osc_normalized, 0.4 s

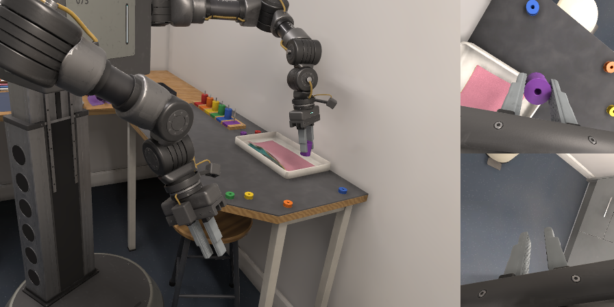R 608 -177 91, 52 5 -85, 84 10 53, 21. L 574 400 119, 27 -3 -96, -12 -99 -1, 31. Base. Camera 918 -718 563, -44 81 -40, 85 51 10

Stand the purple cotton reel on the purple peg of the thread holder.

[0.000, 0.000, 0.000, 0.000, 0.000, 0.000, 0.62, -0.486, 0.271, 0.061, 0.001, -0.003, 0.110, 0.61, 0.000, 0.000, 0.000]
